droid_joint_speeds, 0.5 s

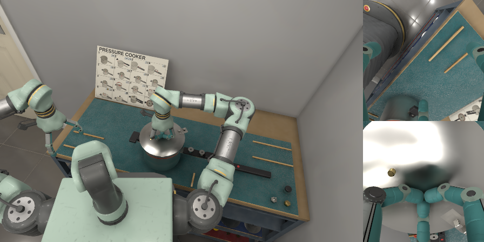R joints 97 31 -92 115 -119 108 -76, 436 -104 169, 1 0 -100, 57 -82 1, 2, tips 0 -9 132, 8 5 132, -7 4 132. L joints 99 62 -81 125 -122 126 75, 381 295 227, 0 0 -100, 57 82 0, 130, tips 0 73 147, 63 -36 147, -63 -37 147. Torso joints 304. Base. Camera -151 -113 976, 64 -8 -76, -3 -100 7

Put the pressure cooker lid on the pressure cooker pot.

[-0.05, 0.00, -0.03, 0.02, -0.05, -0.04, 0.03, 0.86, 0.000, 0.000, 0.000, 0.000, 0.000, 0.000, 0.000, 0.000, 0.000, 0.00, 0.00, 0.00, 0.00, 0.00, 0.00, 0.00, 0.08, 0.000, 0.000, 0.000, 0.000, 0.000, 0.000, 0.000, 0.000, 0.000, 0.000, 0.000, 0.000, 0.000]
